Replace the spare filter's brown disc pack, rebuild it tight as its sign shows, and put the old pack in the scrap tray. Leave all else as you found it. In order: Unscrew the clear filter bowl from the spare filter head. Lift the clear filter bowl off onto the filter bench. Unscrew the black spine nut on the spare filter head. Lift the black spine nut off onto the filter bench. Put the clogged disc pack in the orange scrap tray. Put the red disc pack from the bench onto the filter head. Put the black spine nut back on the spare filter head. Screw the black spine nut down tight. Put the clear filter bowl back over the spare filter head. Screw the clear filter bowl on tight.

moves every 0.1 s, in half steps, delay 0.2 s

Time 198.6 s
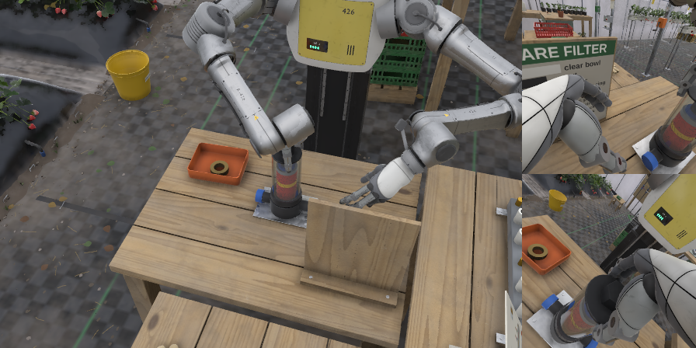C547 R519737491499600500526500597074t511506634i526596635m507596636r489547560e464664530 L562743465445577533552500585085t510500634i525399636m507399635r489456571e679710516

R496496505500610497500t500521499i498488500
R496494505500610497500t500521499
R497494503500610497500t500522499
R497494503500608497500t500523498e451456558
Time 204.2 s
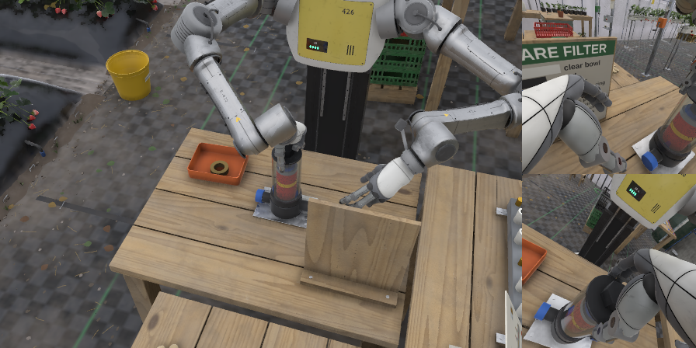C547 R518738492499600500557500582073t511506634i526595635m507595635r489544563e459664533 L562743465445577533552500585085t510500634i525399636m507399635r489456571e679710516

R497498503498598496500t502533496i498481499m500483498
R497498503497588497500t502532496m500484498r500501499
R497496503498572499500t502531497i497482499m499485498r499502499
R497498503498552499500t502531497
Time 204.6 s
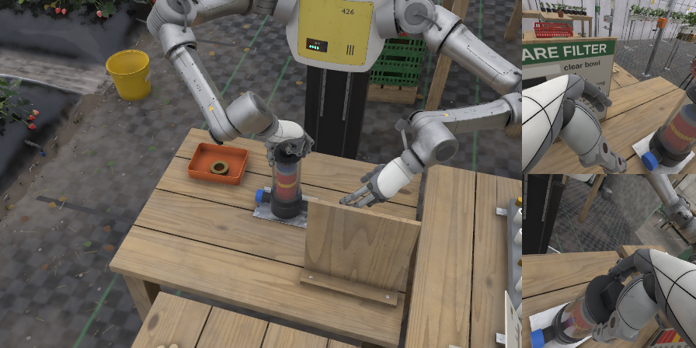C547 R518738491500600500597500524073t511506634i527595635m507595635r489545561e443660544 L562743465445577533552500585085t510500634i525399636m507399635r489456571e679710516

R497498503498534499500t502532496m499484498
Rt502535496i497481499m499483498
Rt503537495i495481499m498482497
Rt503537495
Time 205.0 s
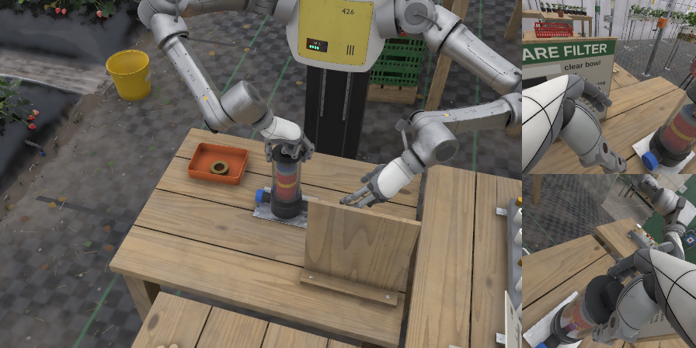C547 R518738491500600500600500501073t511505634i529594635m509595635r488547560e440657548 L562743465445576533552500585085t510500634i525399636m507399635r489456571e679710516

R499498504500508500500t503537495i494480498
Rt501519499i497490500m499491499
Rt500501500i501500500m501500500
Rt500499500i500501500m500501500
hold
Rt500500501i499501500m499500500
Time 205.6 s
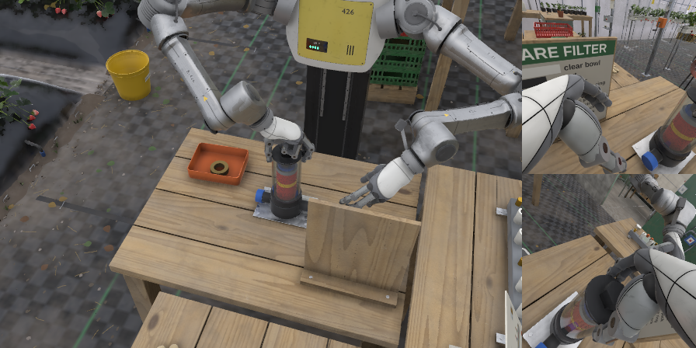C547 R518738491500600500600500500076t511504634i530595635m509596635r488547560e440657548 L562743465445577533552500585085t510500634i525399636m507399635r489456571e679710516

Rt500500501i500501500m500501500
R499486502t499497500i500505500m500505500
R497464503t499493499i498509500m499509500r500498505
R497440503t499492499i497510500m499510500r500499505
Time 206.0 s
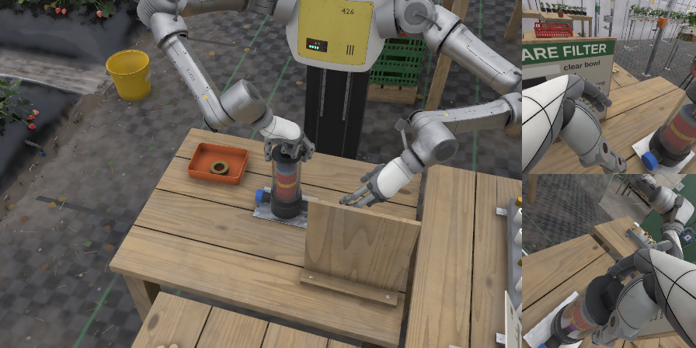C547 R518737492500600500600500498079t511502635i530597635m509598635r488547560e440656549 L562743465445577533552500585085t510500634i525399636m507399635r489456571e679710516

R499420504t499493499i497508500m499507500r500499506e509456515
R500412503m499503500r501499506
R500412503t500499500i499501500
R499424502r501498504
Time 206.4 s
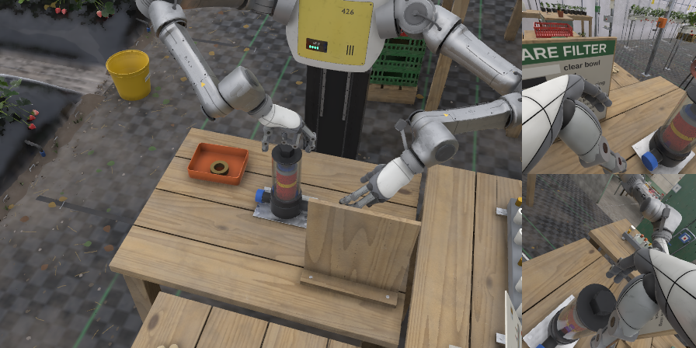C547 R518723492500600500600500498099t509494633i527609635m508609635r489545566e441647553 L561743465445577533552500585085t510500634i525399636m507399635r489456571e679710516

R499442502r500499502
R497464503
hold
hold
